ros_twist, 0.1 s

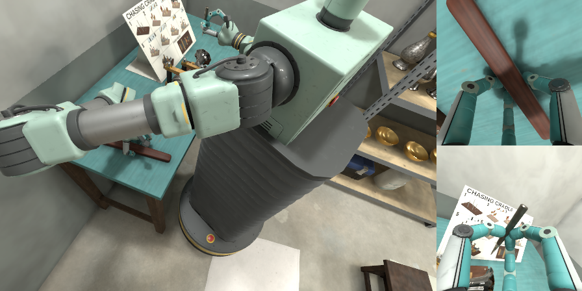R 501 -163 1087, 98 17 4, 17 -99 -1, 5, tips 0 -16 132, 6 5 132, -5 5 133. L 338 298 816, -5 -3 -100, -49 87 0, 29, tips 0 33 146, 14 -11 143, -14 -10 144. Base. Camera -86 479 1522, 27 -50 -83, -70 -69 18

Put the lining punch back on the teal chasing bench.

right_twist: {linear: {x: 0.000, y: 0.000, z: 0.000}, angular: {x: 0.00, y: 0.00, z: 0.00}}
right_gripper: {position: 0.000}
right_thumb: {thumb_x: 0.000, thumb_y: 0.000, thumb_z: 0.000}
right_index: {index_x: 0.000, index_y: 0.000, index_z: 0.000}
right_middle: {middle_x: 0.000, middle_y: 0.000, middle_z: 0.000}
left_twist: {linear: {x: -0.002, y: -0.004, z: -0.004}, angular: {x: 0.00, y: 0.00, z: 0.00}}
left_gripper: {position: 0.014}
left_thumb: {thumb_x: 0.000, thumb_y: 0.152, thumb_z: 0.073}
left_index: {index_x: -0.004, index_y: -0.095, index_z: 0.025}
left_middle: {middle_x: -0.009, middle_y: -0.095, middle_z: 0.031}
cmd_vel: {linear: {x: 0.000, y: 0.000}, angular: {z: 0.00}}
